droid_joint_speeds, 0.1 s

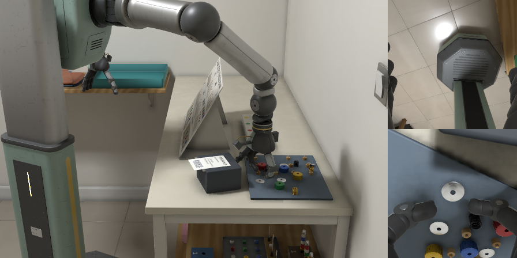R joints 84 118 -123 96 -51 -1 12, 121 -668 34, 1 0 -100, 59 81 0, 31, tips 0 -26 129, 23 101 131, 0 23 131, -23 100 131. L joints 94 36 -116 112 -67 -5 -106, 454 170 112, 0 0 -100, 0 -100 0, 126, tips 0 76 145, 23 -74 147, 0 -74 147, -23 -74 147. Torso joints 810. Base. Camera -1171 -1075 721, 83 41 -37, 44 -90 -1

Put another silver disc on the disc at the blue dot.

[0.06, -0.05, -0.13, -0.05, 0.07, -0.01, 0.14, 0.75, 0.000, 0.000, 0.000, 0.000, 0.000, 0.000, 0.000, 0.000, 0.000, 0.000, 0.000, 0.000, 0.00, 0.00, 0.00, 0.00, 0.00, 0.00, 0.00, 0.00, 0.000, 0.000, 0.000, 0.000, 0.000, 0.000, 0.000, 0.000, 0.000, 0.000, 0.000, 0.000, -0.001, 0.000, 0.000, 0.00]
